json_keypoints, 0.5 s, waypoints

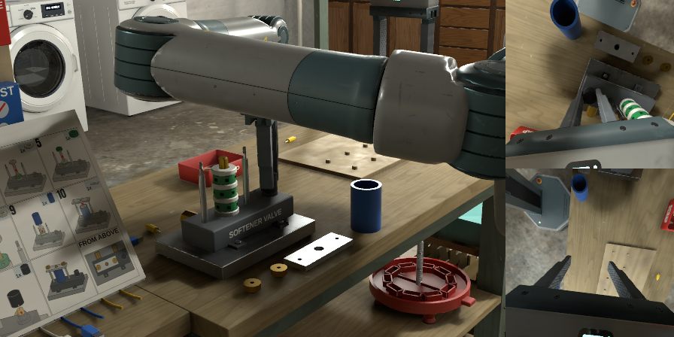R 504 -287 239, 0 0 -100, 100 -1 0, 90. L 580 41 98, 0 0 -100, -48 88 0, 31. Base. Camera -237 949 538, 65 -69 -32, -74 -68 -4
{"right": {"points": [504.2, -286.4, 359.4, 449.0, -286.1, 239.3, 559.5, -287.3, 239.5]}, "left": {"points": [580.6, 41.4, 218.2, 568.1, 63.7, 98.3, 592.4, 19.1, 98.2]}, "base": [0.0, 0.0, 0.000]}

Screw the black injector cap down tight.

{"right": {"points": [504.5, -286.5, 359.4, 449.3, -286.2, 239.4, 559.7, -287.5, 239.4]}, "left": {"points": [581.5, 40.4, 218.2, 584.6, 51.0, 98.2, 577.9, 30.8, 98.1]}, "base": [0.1, 0.1, 0.000]}
